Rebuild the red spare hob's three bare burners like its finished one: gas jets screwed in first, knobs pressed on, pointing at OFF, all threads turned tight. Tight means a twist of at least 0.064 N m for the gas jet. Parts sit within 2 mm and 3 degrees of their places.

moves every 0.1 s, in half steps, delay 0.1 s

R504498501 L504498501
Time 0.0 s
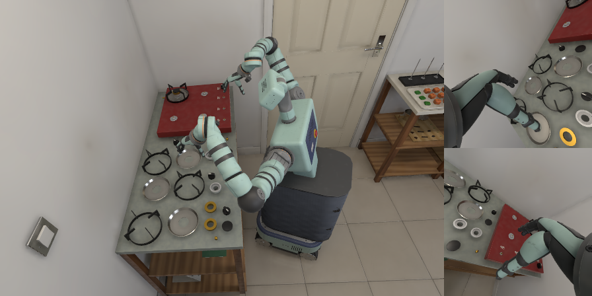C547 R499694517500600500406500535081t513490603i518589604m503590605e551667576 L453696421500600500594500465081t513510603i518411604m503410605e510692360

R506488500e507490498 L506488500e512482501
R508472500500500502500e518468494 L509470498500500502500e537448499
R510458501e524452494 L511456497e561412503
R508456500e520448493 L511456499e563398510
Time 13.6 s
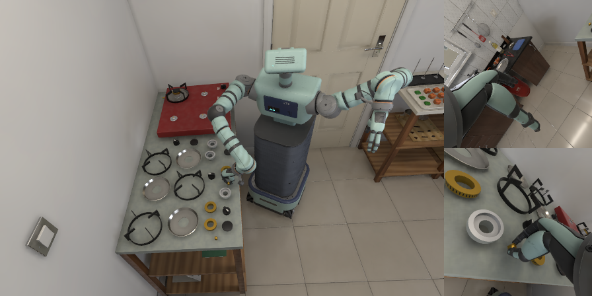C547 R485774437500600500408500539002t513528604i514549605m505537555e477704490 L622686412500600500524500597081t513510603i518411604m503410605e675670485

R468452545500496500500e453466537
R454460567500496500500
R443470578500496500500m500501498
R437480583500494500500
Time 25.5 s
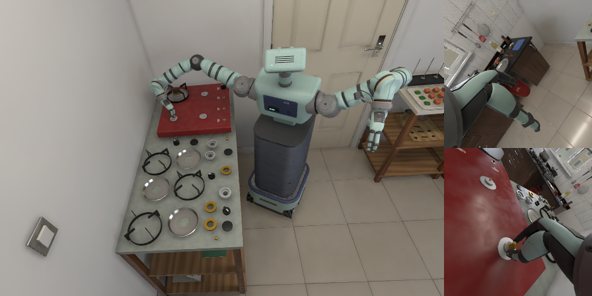C547 R400760560499600499567500426008t513525604i513555606m505536562e448692591 L621685412500600500524500597081t513510603i518411604m503410605e675670485

R502498499502392499500
R502498500502392500500
R502498500502390500500
R504498501502390500500
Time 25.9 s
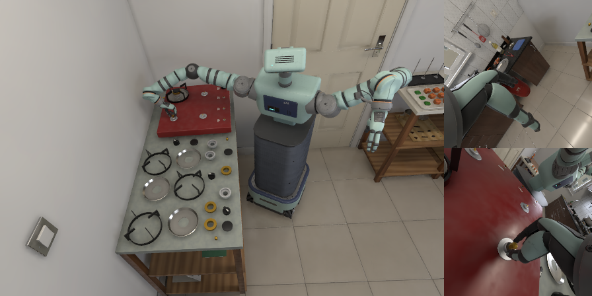C547 R400760560500600499600500499008t513525604i513555606m505536562e442698581 L621685412500600500524500597081t513510603i518411604m503410605e675670485

R504498501502390500500
R503496503502390500500
R501496502500392500500
R502498500500392500500
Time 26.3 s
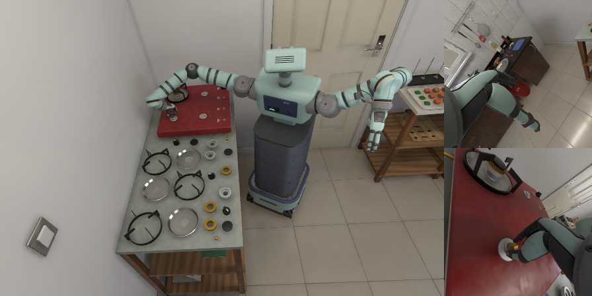C547 R400760560500600500567500574008t513525604i513555606m505536562e443696581 L622685412500600500524500597081t513510603i518411604m503410605e675670485

R502498500500392500500
R501496502500394500500e529480547
R501496502500394500500
R502498500498392500500
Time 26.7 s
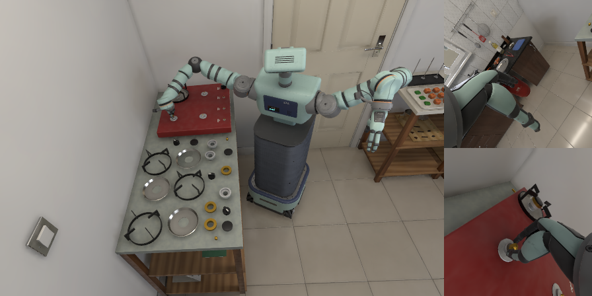C547 R400760560500600500490500600008t513525604i513555606m505536562e448691590 L622685412500600500524500597081t513510603i518411604m503410605e675670485

R503498503498394500500e548486562
R503498503498394500500
R502498500498394500500e558494563
R501498502498394500500
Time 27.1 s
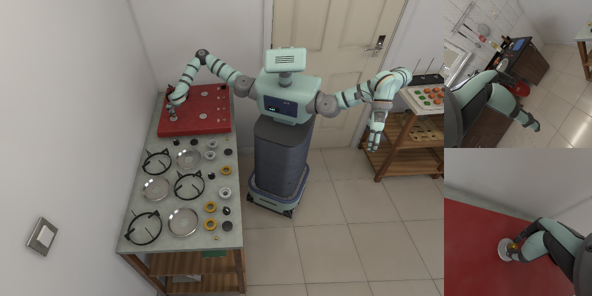C547 R400760560501600501419500559008t513525604i513555606m505536562e459688603 L622685412500600500524500597081t513510603i518411604m503410605e675670485

R500496502498396500500t500503500i500495500e555504549
R499496504498414501500t499505500i500493500
R499496504498436501500i501493500
R499496504498466500500t500505500i500498499
